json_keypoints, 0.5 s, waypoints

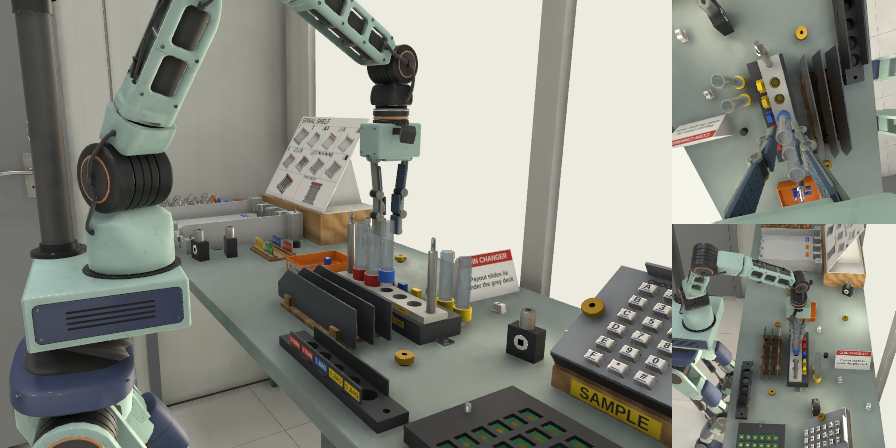R 470 -63 177, 0 0 -100, -100 -8 0, 24. Base. Camera -27 -887 383, 42 88 -21, 90 -43 0
{"arm": {"points": [470.3, -63.3, 296.5, 491.9, -61.2, 176.5, 448.3, -64.8, 176.5]}, "base": [0.0, 0.0, 0.000]}

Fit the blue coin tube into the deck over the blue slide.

{"arm": {"points": [470.4, -63.3, 289.2, 490.0, -61.5, 169.2, 451.0, -64.7, 169.2]}, "base": [-0.2, 0.0, 0.000]}
